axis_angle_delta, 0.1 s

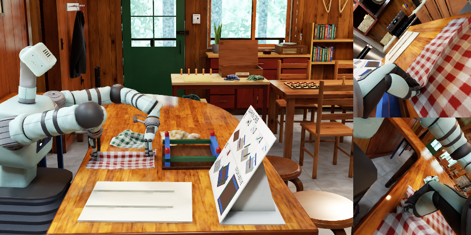R 310 62 1027, 0 2 -100, 0 100 2, 0, tips 11 31 104, 18 39 104, 4 39 105. L 529 65 1025, 0 -1 -100, -2 100 -1, 0, tips 12 -29 105, 18 -41 105, 3 -40 106. Base. Camera 695 -1695 1626, -3 97 -24, 100 3 0

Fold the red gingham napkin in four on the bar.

right position: 0.0 0.1 2.1; rotation: 0.44 -0.43 0.78 0.4; gripper: 0.0; thumb: 0.5 2.9 -1.4; index: -0.3 -1.9 -1.1; middle: 0.1 -0.8 -0.5
left position: 0.0 0.0 2.1; rotation: 0.12 -0.98 0.14 0.2; thumb: 0.4 -3.2 -1.5; index: -0.3 1.9 -1.0; middle: 0.1 1.1 -0.6
base: 0.0 0.0 0.0
